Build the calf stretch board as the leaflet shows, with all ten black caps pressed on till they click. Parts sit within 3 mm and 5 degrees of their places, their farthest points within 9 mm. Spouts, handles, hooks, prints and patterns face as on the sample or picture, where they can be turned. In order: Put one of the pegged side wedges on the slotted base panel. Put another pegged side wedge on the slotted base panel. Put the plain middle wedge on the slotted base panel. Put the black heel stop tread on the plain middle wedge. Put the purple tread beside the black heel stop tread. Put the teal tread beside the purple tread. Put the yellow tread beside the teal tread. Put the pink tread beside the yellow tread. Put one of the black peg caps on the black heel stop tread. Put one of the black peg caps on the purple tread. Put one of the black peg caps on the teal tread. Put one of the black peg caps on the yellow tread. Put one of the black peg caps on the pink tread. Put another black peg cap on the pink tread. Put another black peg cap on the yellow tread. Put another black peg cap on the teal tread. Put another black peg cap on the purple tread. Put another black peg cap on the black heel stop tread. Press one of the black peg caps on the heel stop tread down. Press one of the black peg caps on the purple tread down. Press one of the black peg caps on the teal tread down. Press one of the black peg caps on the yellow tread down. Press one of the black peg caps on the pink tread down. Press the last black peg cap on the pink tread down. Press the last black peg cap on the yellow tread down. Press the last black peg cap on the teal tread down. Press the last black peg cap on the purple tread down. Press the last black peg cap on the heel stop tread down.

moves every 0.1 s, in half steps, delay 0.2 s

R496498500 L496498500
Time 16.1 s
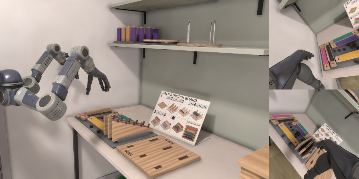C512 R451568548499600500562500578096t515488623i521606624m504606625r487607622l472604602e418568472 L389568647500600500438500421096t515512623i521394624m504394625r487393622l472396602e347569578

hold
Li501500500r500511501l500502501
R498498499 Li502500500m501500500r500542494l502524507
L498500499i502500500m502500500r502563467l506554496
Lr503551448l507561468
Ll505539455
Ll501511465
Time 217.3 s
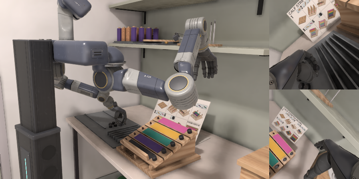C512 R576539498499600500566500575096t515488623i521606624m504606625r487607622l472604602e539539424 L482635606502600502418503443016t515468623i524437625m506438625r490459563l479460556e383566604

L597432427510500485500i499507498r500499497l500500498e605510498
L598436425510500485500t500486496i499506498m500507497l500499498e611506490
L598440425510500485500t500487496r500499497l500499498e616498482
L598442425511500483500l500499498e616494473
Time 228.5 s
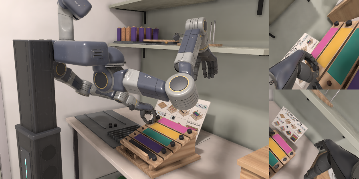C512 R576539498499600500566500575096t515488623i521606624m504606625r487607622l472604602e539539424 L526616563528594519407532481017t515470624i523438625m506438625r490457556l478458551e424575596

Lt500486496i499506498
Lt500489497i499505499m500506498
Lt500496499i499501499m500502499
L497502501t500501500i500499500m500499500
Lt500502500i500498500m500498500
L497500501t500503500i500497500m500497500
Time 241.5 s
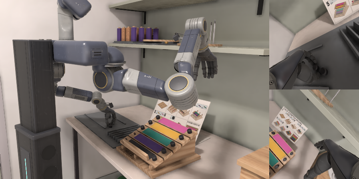C512 R576539498499600500566500575096t515488623i521606624m504606625r487607622l472604602e539539424 L461645628500600500442500418032t515477625i524430625m506430625r490460566l478461559e369577592

Lt500495500i500506500m500505500
L497498501t500496500m500505500
L498492499t501495498i499503499m500502499
L501470494500502500500t502484495i499506498m500506497r500500498l501500498e498482512
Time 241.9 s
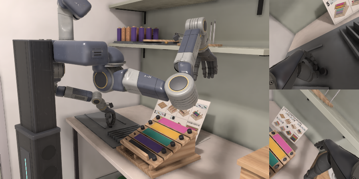C512 R576539498499600500566501575096t515488623i521606624m504606625r487607622l472604602e539539424 L461645628500600500442500418021t515471625i524436626m506435625r490460566l478461559e369577592

L508448480503506499500t502477491i498510496m499509495r500500497e497476514
L523442442505514498500t502480493m499509496l501500497e500486509
L539444408511522497500m499510496r500500497e509500505
L550452384513528496500t501480493i498511496r500500497l501500498e521512504
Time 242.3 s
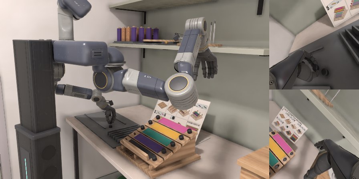C512 R576539498499600500566501575096t515488623i521606624m504606625r487607622l472604602e539539424 L462639627501600501441501420016t515468624i524438625m506436625r490460564l479461558e368574594

L553460377513530496500l500500498e534518504
L555466373512532495500t501480493i499510497r500500497l500500498e546524504
L555470373511532492500e555526502
L554472375512530490500t501481494r500499497l500499498e565530500
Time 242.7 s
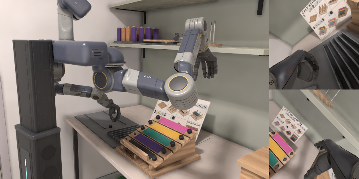C512 R576539498499600500566500575096t515488623i521606624m504606625r487607622l472604602e539539424 L472629604504599510426510433015t515468624i523438625m505437624r490460561l479460555e372576595

L554472375512530490500e576530497
L555476373512532490500t501482494i498509497m501508497l500499498e583532492
L554478375510532489500t501483494i498508497r500499499e589530486
L554482379508530489500l500499499e588528478
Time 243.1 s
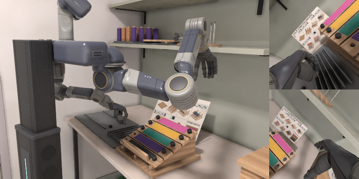C512 R576539498499600500566501575096t515488623i521606624m504606625r487607622l472604602e539539424 L485622577513598517414520453015t515468624i524438625m505437624r490459558l479460553e386582595

L552490392508526489500t500484495i499508498l500499499e581524475
L539506426506520492500m499508497r499499499
L525518461503512495500
L512514486t501485495i498507497r500499499
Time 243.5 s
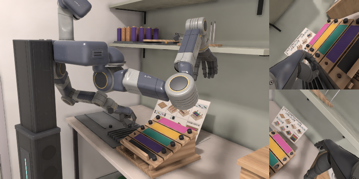C512 R576539498499600500566501575096t515488623i521606624m504606625r487607622l472604602e539539424 L498619551525595520408529475016t515468624i524438625m507437625r490459557l478459551e405589590

Li498506498m500507498
L497500501t501486496
Li499507498
Lm500508497
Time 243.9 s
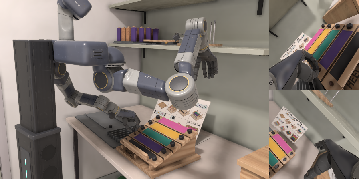C512 R576539498499600500566501575096t515488623i521606624m504606625r487607622l472604602e539539424 L502621546528594520407532480016t515468624i524438625m506437625r490458556l478458551e409590588

hold
hold
hold
L496498500
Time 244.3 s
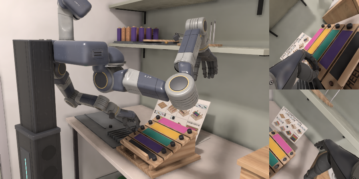C512 R576539498499600500566500575096t515488623i521606624m504606625r487607622l472604602e539539424 L502621546528594520407532480016t515468624i524438625m506437625r490457556l478458551e409590588

hold
Lt501487496i499506498m500507497
L497500501
L497504501
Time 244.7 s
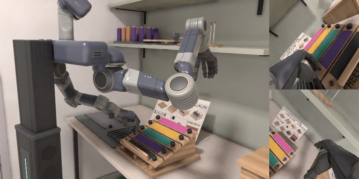C512 R576539498499600500566501575096t515488623i521606624m504606625r487607622l472604602e539539424 L502621546528594520407532480016t515468624i524438625m506437625r490457556l478458551e409590588

L499510502501502498500
L502514501
L504518502
L502516501
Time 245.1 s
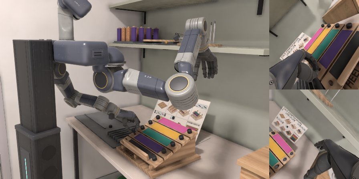C512 R576539498499600500566500575096t515488623i521606624m504606625r487607622l472604602e539539424 L502622546528594520407532480016t515468624i524438625m506437625r490457556l478458551e408590588

L501510503
L499504502
hold
hold
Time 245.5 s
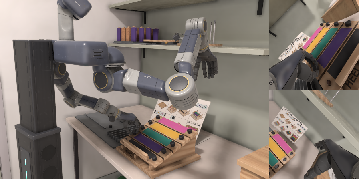C512 R576539498499600500566500575096t515488623i521606624m504606625r487607622l472604602e539539424 L503626547529594520407532481016t515468624i524438625m506437625r490457556l478458551e408591588

L497500501t500493498i499503499m500503499
Lt500499500i500501500m500501500
Lt500502500i500499500m500499500
L498498499t500503500i500497500m500497500
Lt500503500i500496500m500496500
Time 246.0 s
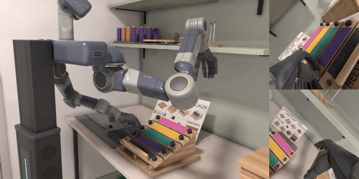C512 R576539498499600500566500575096t515488623i521606624m504606625r487607622l472604602e539539424 L503626547529594520407532481017t515469624i524438625m506436625r490457556l478458551e407591588

Lt500506500i500494500m500494500r500501502l500501501
L496496500i500495500m500496500r500503503l501503503
L494488499r500502506l501502505
L487472500500498500500r500501504
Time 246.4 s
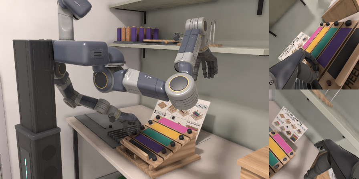C512 R576539498499600500566501575096t515488623i521606624m504606625r487607622l472604602e539539424 L503626547529594520407532481024t515472624i524434625m506433625r490458556l478458551e408591588

L476460508499494502500r500500503l500500502e496490512
L459470544495486506500r500500502l500500503e471484521
L446486582493476510500i500499500r500500502e440480525
L439502604490470511500r500500502l500500503e423476523
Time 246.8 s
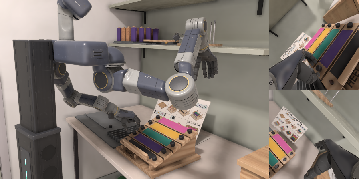C512 R576539498499600500566500575096t515488623i521606624m504606625r487607622l472604602e539539424 L500621547528594520407532479032t514477624i524430625m506430625r490460562l479461556e407590589

L439514612490470511500r500500502e418474518
L441522613490470511500r500500502e419474512
L442524614488468510500e425474506
L444526615486468509500e432474501
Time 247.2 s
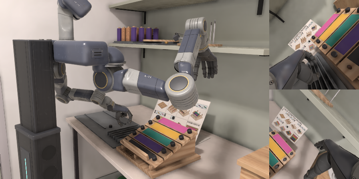C512 R576539498499600500566500575096t515488623i521606624m504606625r487607622l472604602e539539424 L488621568517597518412523459032t515477624i524430625m506430625r490460564l478461559e391585594

L444526615486468509500e440476498
L444528615487468507500e450476496
L443532613487470507500
L447536605488472505500
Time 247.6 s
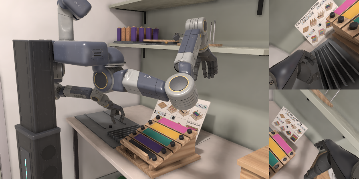C512 R576539498499600500566500575096t515488623i521606624m504606625r487607622l472604602e539539424 L476627593507599511423512437032t515477624i524429625m506430625r490460565l478461559e376579594

L454536593489474503500
L467536564492482503500e493498496
L482534534496490503500e501502498
L494522512e504504500
